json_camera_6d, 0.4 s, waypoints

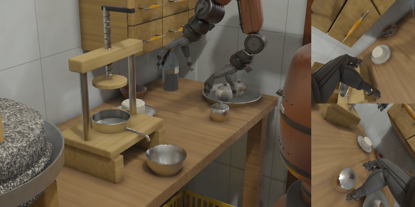R 229 -34 1601, 0 93 37, -97 -9 23, 81, tips 12 -10 103, 18 87 105, 4 90 105, -11 89 102. L 66 -119 1467, 1 93 36, 95 11 -29, 81, tips 13 10 103, 18 -89 104, 3 -89 105, -11 -90 102. Camera 647, -1 -93 -36
{"right": {"position": [0.229, -0.034, 1.601], "rotation": [-0.243, 0.357, -0.902, -0.970, -0.093, 0.225], "gripper": 0.081, "thumb": [0.012, -0.010, 0.103], "index": [0.018, 0.087, 0.105], "middle": [0.004, 0.090, 0.105], "ring": [-0.011, 0.089, 0.102]}, "left": {"position": [0.066, -0.119, 1.467], "rotation": [0.310, -0.348, 0.885, 0.951, 0.106, -0.291], "gripper": 0.081, "thumb": [0.013, 0.010, 0.103], "index": [0.018, -0.089, 0.104], "middle": [0.003, -0.089, 0.105], "ring": [-0.011, -0.090, 0.102]}}

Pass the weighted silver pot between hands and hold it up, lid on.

{"right": {"position": [0.226, -0.029, 1.591], "rotation": [-0.226, 0.353, -0.908, -0.974, -0.081, 0.212], "gripper": 0.081, "thumb": [0.012, -0.010, 0.103], "index": [0.018, 0.089, 0.104], "middle": [0.004, 0.091, 0.105], "ring": [-0.011, 0.090, 0.102]}, "left": {"position": [0.067, -0.119, 1.467], "rotation": [0.310, -0.348, 0.885, 0.951, 0.107, -0.291], "gripper": 0.081, "thumb": [0.013, 0.010, 0.103], "index": [0.018, -0.089, 0.104], "middle": [0.003, -0.089, 0.105], "ring": [-0.011, -0.090, 0.102]}}
